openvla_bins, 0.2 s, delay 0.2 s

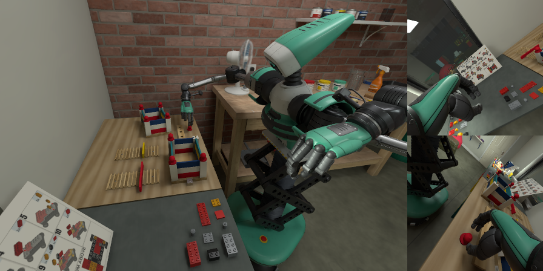R -92 -85 1241, -4 87 48, 21 48 -85, 37, tips 15 21 124, 23 72 125, 6 73 125, -10 40 66, -21 39 59. L 211 80 416, -28 85 44, 93 14 33, 17, tips 15 -31 124, 24 -62 126, 6 -63 126, -10 -40 66, -21 -39 60. Base. Camera 1385, 3 -86 -52

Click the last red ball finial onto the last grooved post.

129 137 132 128 129 127 98 128 128 128 128 128 128 128 128 128 128 128 128 128 128 128 128 128 128 128 128 128 45 128 128 128 128 128 128 128 128 128 128 128 128 128 128 128 128 128 128
